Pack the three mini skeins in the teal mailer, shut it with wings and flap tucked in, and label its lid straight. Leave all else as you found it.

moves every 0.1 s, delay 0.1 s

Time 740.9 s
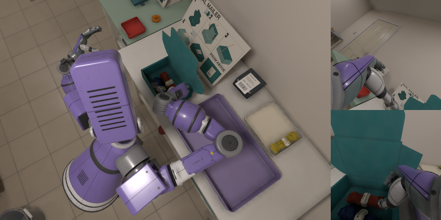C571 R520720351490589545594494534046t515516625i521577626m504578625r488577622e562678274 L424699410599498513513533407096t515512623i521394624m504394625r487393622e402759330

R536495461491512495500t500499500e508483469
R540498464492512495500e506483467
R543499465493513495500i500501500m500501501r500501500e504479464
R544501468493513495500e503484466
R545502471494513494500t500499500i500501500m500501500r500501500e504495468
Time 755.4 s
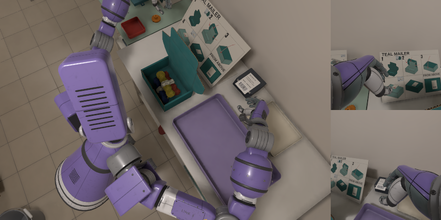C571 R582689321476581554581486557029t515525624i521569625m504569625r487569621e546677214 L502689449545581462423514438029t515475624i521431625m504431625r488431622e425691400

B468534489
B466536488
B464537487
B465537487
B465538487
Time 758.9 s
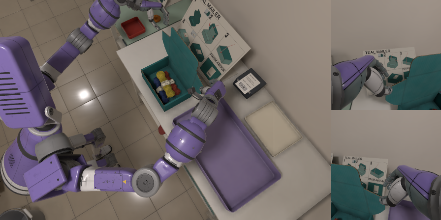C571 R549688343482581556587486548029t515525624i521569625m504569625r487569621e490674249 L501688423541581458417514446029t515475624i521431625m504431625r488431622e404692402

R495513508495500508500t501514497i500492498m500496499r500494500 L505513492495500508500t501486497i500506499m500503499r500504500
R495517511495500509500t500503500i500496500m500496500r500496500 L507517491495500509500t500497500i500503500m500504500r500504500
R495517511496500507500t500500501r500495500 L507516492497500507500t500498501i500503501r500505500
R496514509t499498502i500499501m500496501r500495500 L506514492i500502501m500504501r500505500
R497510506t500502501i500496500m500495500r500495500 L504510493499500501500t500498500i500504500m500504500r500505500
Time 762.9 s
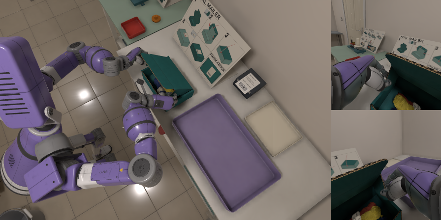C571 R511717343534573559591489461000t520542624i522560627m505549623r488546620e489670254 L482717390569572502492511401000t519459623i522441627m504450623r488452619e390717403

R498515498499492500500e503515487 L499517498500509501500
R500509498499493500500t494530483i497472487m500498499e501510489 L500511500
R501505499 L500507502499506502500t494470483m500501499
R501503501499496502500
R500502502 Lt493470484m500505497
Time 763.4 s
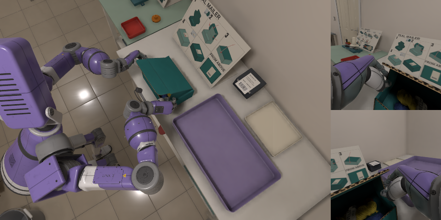C571 R511722341532572562594487468000t519540624i522559626m505550623r488545620e490674249 L481721390570572499485513402000t519460624i522441627m504451623r489453619e385718405

hold
hold
Rt496517493i498486495m500499500 Lt496484494i498514495m501502499
Rt500499500i500499500m500499500 Lt500499500i500499500m500499500
Ri500501500m500501500r500501500 Lt500501500m500499500r500499500
Rt500499500i501502500m500502500r500502500 Lt500501499i501498500m500498500r500498500
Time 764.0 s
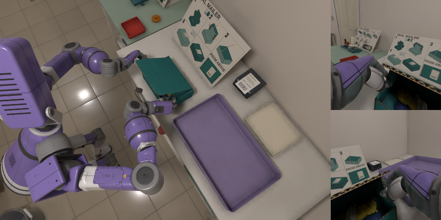C571 R510722341530573562594487469002t520538624i522560627m505550624r488546620e490674249 L481722390569572497483513402002t520462624i522439627m504451622r489453619e384718405

Rt499499500i500502500m500503500r500503500 L501502500t499502499i500499499m500497500r500497500
Rt499498500i500502500m500504500r500504500 Lt499502500i500498500m500496501r500496500
Rt498491500i500506499m500511501r500514501 Lt497509501i499493499m500489502r500488501
Rt497491500i499507498m500512501 Lt497509501i499494499m500488502r500490501
Rt497493500i499505498r500510501 Lt497506500i499496498m500490501r499489502
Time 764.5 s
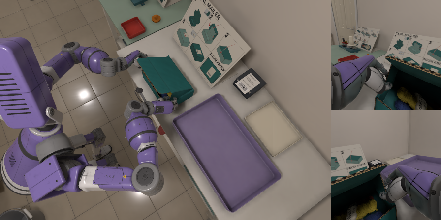C571 R510722341529573562595488470018t518531624i522567626m505561624r488558620e490674249 L481722390568573496481512402019t518470624i521433626m504440624r489442620e384718405

Ri499500499r499508501 Lt498502500i500501499m500495501r499492501
Ri500497500 Li500502500
Rt499499500m499501501
R499499498t499498500m499502500r500502500 L498499499500499500500t499501500m500498500r500498500
R495498494m500502500 L493498496500498500500
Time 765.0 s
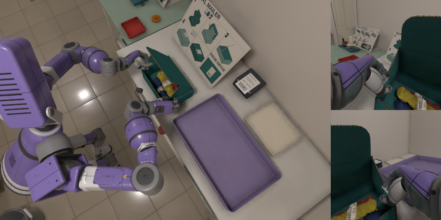C571 R510722341529573562595488470023t516528624i521566625m504566625r488567621e490674249 L481722390568573496482512402023t516472624i521434625m504435625r488434621e384718405

R491494491500498500500m500501500 L488495493500500501500e495495502
R488491489499493500500i500501500 L485491492501505502500
R492486484497491498500 L486490500498509500500
R500481477494492495500 L488493515491510499500
R503472475493493491500 L494495526486509498500
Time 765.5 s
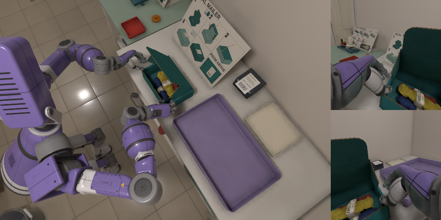C571 R507716333525575561597483481025t515527624i521567625m504567625r488567621e488671237 L474719390567573486473507404024t515473624i521434625m504433625r488433621e375715408

R501463477492492488500e487484468 L503495530485508497500
R496456484492491487500t500499500m500501500r500501500e488486475 L511495529485508497500t500506500i500494500m500495500r500495500
R491452494492492487500e494494487 L516496528485508498500t500507500i500493500m500493500r500493500
R487454507493492487500t500499500i500501500m500502500r500502500e499494502 L521496526485507499500t500505500i500495500m500496500r500496500
R483458519493491487500t500499500m500501500r500501500e502489516 L525497525484507499500t500507500i500493500m500493500r500493500
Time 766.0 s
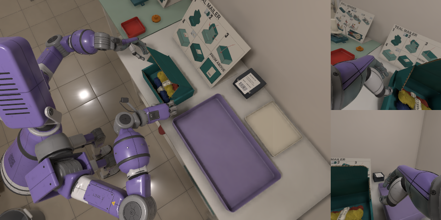C571 R504693327534576555591460499027t515526624i521567625m504568625r488568621e484665227 L480716403565562457459482411036t515479624i521428625m504427625r488427621e369712410

R480463529494491486500t500498500i500502500m500502500r500502500e505487527 L528498523484506500500t500504500i500496500m500496500r500496500
R479471535495492486500m500501500r500501500e505486536 L529499521485506501500t500508500i500492500m500492500r500492500
R478477540496492486500t500498500i500502500m500502500r500502500e503484541 L532500518485506501500t500503500i500497500m500497500r500497500
R479482542496492486500m500501500r500501500e503492544 L533501515485505501500t500507500i500493500m500493500r500493500
R479487545497491485500t500498500i500502500m500501500r500501500 L535501511484504502500t500503500i500497500m500497500r500497500
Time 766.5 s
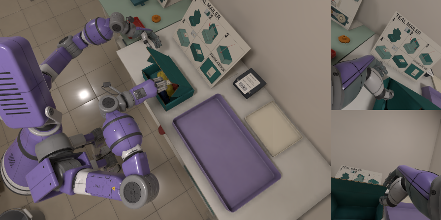C571 R493678346545571554577438517032t515524624i521570625m504570625r488571621e485658247 L495715413558546433449457425052t515487624i521419625m504419625r488419621e387710407

R480491546497492485500r500501500 L536503505484503503500t500508500i500493500m500493500r500492500
R480494546498492485500t500498500m500502500r500502500e494491544 L534505495485502504500t500504500i500497500m500497500r500497500
R481498546498492485500r500501500e492494543 L530508484485501504500t500508500i500493500m500493500r500493500
R484500542499494486500e492498539 L523509477485501504500t500511500i500489500m500489500r500490500
R489502535500496491500e492501533 L515510475487500504500t500515500i500485500m500485500r500488500
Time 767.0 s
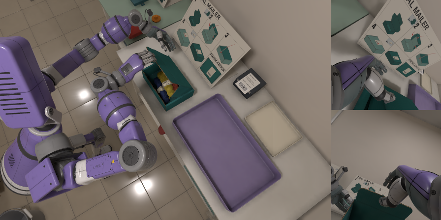C571 R483675370556560558554421530035t515522624i521571625m504572625r488572621e482656270 L512717409553528420449434444075t515498625i521408626m504408625r488408622e409704397

R493502525500497495500 L508507480490499504500t501515498i500489499m500485500r500489500
R497501511 L502504490i500492498r500493500
R499501502 L500501497499500500500r500494500
L500500500t500501500r500496500
Lr500497500
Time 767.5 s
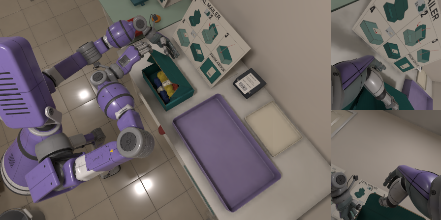C571 R481675376557557559550419531035t515522624i521571625m504572625r488572621e481656276 L514719403552522418451428450096t515512623i521398625m504394625r488394622e411705395

hold
hold
R507507504501500499500t500505500i500496500m500495500r500495500 L501504492501500498500
R514514508502500497500t500508500i500493500m500492500r500493500 L501507485502500497500
R514516508t500511500i500489500m500488500r500489500 L501506488500500501500
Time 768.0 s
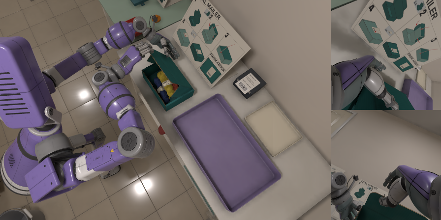C571 R484678378558556560548418530027t515526624i521568625m504568625r488568621e482659277 L514720400553522418450430449096t515512623i521398625m504394625r487393622e409709396

R510513505t500504500i500499500m500499500r500495500 L499501496498500504500
R506509503t502515495i499492497m500496498r500495500e501503501 L498498499497500505500
R503506502t500502500i500496500m500495500r500497500 L498499499497500505500
R501503501501500499500t500500501i500498501m500496500r500495500 L499499499498500503500
R500502500501500498500i500500502m500496501r500495500
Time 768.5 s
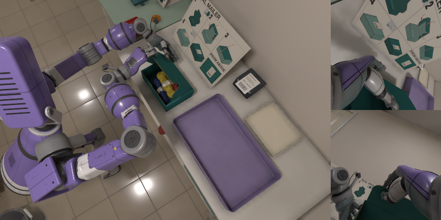C571 R487683380558554560547417529010t515535624i521560625m504559625r488559622e482662278 L513720399551522417455425452096t515512623i521398625m504394625r488393622e410707395

R498503499502500496500t500501501i500496500m500495500r500495500
R496504498504500494500t500504500i500495500r500495500
R495506497505500492500t500505500i500494500m500495500r500495500
R495507496506500489500t500505500i500495500m500495500r500500499 Lr500501500
R495508496508500487500t500502500i500495500m500498500r500499499e499510510
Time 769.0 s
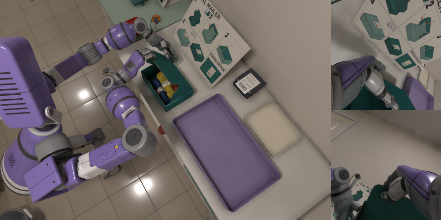C571 R486684379564542564536410523002t515537625i521555626m504553626r487554622e483665280 L513720399551522417455425452096t515512623i521398625m504394625r488393622e410707395

R495509497509500486500t501515494i499491496m501496497r501497499e499511511
R495511497509500486500t503528486i498482491m501493495r501496499e500519512
R495511498508500486500t504536480i498478487m501491494r501495498e502526510
R496511498508500487500t505533482i500480490e503529507 Le501500500
R498510498508500488500i502478490m501489495r500494498e503528504 Lr500499500
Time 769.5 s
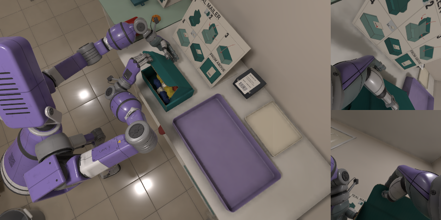C571 R483688377571515569513401508000t516541623i521554625m504553625r488553622e483675285 L513720399551522417455425452096t515512623i521398625m504394625r488394621e410707395

R497512498507500489500e501530505
R497515499506501491500t503531483i498477489m500489494e501531503 Lr499500500
R499518499r501493497e502530499
R501519500501500498500e501528498
R502520500e501528495 Lr498502501
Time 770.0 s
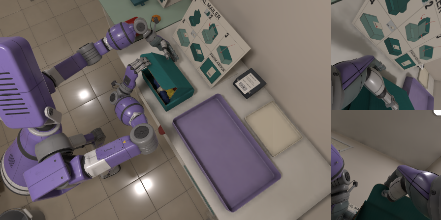C571 R480694376572500569500400500000t515542623i520554625m503553625r487553622e484690285 L513720399551522417455425452096t515512623i521398625m504394625r489391620e410707395

R503522501e500528495 Lr498503502
R504525502e498530496 Lr498504502
R503526502499501502500t503524489i499484493m502491496r502494498e497529496 Lr497506502
R497529498497501506500t501509497i500495498m501497499r501498499 L499502498501499498500r497506502
R492531495494500510500t500502499i501502500m500501500r500501500 L496502496503499494500r497506502
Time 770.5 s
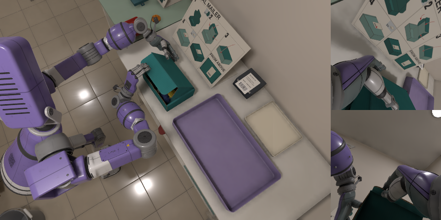C571 R479705375573502569502400501000t514538624i519551624m503554625r487553622e484703283 L513720399551522417453427451096t515512623i521398625m504394625r488392621e409708395

R494524497492500513500t501502499i502504501m499501500r499502500 L495503496504499493500
R500514501492500514500t501504499i500502501m500498500r500499500 L496503496503500494500
R503510502491500515500t501505498i500501500m500497499r500498499e503498495 L496503496503500495500r497505502
R504511502490499516500t502505498i500503500m500499499r500500499e503497495 L496503496503501496500r497506502
R504513502490499517500t502501497i500510500m501505498r500507499e502499495 L497503496504502497500
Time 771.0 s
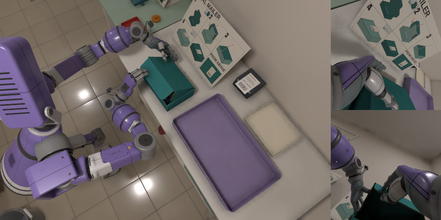C571 R477713373570527566524404515015t513528626i520555625m502561626r486560623e484706281 L511721398553523419444438446096t515512623i521398625m504394625r488392621e403714397

R504515502491499517500t503508497i500505500m501500498r501504499e502501494 L498503496504502497500
R503516502491499517500t502503497i501507500m501503499r501507498e501501495 L497503496504502497500
R502516502491500516500i501505500m502502499r502505498e501501497 L497503496504502497500r498505502
R502515502491500516500t500493500i500508500m502508500r502509498 L497503496505502498500r499504502
R503513502491499514500t500493502i500506500m502508501 L498503496504502498500
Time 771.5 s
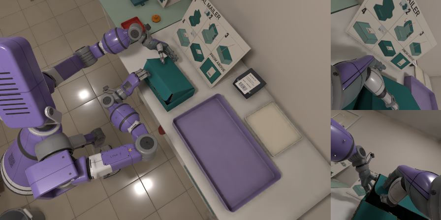C571 R477721374558555560548418529023t516529622i521567625m504567624r488570620e484706279 L510722397551528419437447443096t515512623i521398625m504394625r486395622e401717398

R503508501494499509500m502507501r501505500 L499502497502501499500
Rt500497501r500501501 Lr500502501
Rm500503501r499498501 Lr500502500
Rm500502502r499497501
R502502500499500502500r499497501 L500501498500500500500r500501500e498498502
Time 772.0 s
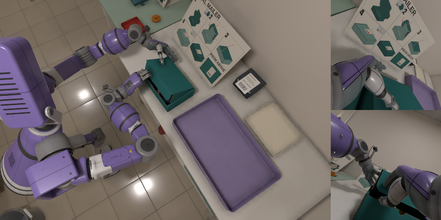C571 R477723374553562557554423534033t515523624i521571625m505572624r488573621e485706278 L510722396550529419436449442096t515512623i521397625m504394625r486395622e400717398

R503507497497497505500m500501502 L499502498503501498500r501500500
R505513494495495508500 L498503497506502496500
R504515494496496506500m499500501 L498504496508503496500
R501513496e501502494 L498504496509504496500
R497510498m499501501e500502499 L498505497508503498500t497500500r500500501
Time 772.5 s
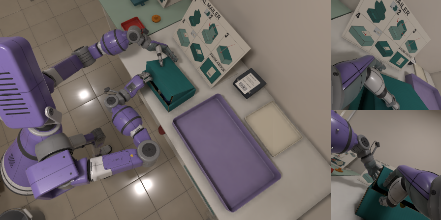C571 R477729371546569557558429540033t515523624i521571625m505571626r487571621e486707273 L509723395549535420431460440096t518512623i521397625m504394625r487395622e398718399

R496507497m499501501e499503500 L499507498507503499500r500499500
R495503496e500502500 L501510498506503501500t495500500
R494499494m499502501 L502513499506503504500t493499500
R494495491 L503516499506503505500t492498500
R495493488m500499499 L504517499507503505500t490496501
